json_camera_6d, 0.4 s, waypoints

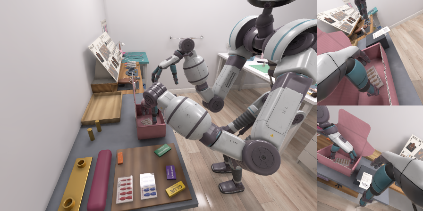R 45 -150 970, -5 90 43, -99 2 -16, 119, tips 21 -14 152, 30 130 154, 6 130 155. L -51 70 873, -2 83 56, 44 51 -74, 97, tips 22 2 153, 30 -117 155, 6 -115 155. Base. Camera 1375, 0 -84 -54
{"right": {"position": [0.045, -0.150, 0.970], "rotation": [0.152, 0.436, -0.887, -0.987, 0.024, -0.157], "gripper": 0.119, "thumb": [0.021, -0.014, 0.152], "index": [0.030, 0.130, 0.154], "middle": [0.006, 0.130, 0.155]}, "left": {"position": [-0.051, 0.070, 0.873], "rotation": [0.896, -0.235, 0.378, 0.445, 0.510, -0.736], "gripper": 0.097, "thumb": [0.022, 0.002, 0.153], "index": [0.030, -0.117, 0.155], "middle": [0.006, -0.115, 0.155]}, "base": [0.000, 0.000, 0.000]}

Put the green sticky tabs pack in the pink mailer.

{"right": {"position": [0.045, -0.150, 0.969], "rotation": [0.142, 0.445, -0.884, -0.989, 0.028, -0.145], "gripper": 0.119, "thumb": [0.021, -0.014, 0.152], "index": [0.030, 0.130, 0.154], "middle": [0.006, 0.130, 0.155]}, "left": {"position": [-0.051, 0.028, 0.845], "rotation": [0.890, -0.241, 0.387, 0.455, 0.511, -0.729], "gripper": 0.111, "thumb": [0.022, 0.008, 0.153], "index": [0.030, -0.123, 0.155], "middle": [0.006, -0.124, 0.155]}, "base": [0.000, -0.001, 0.000]}
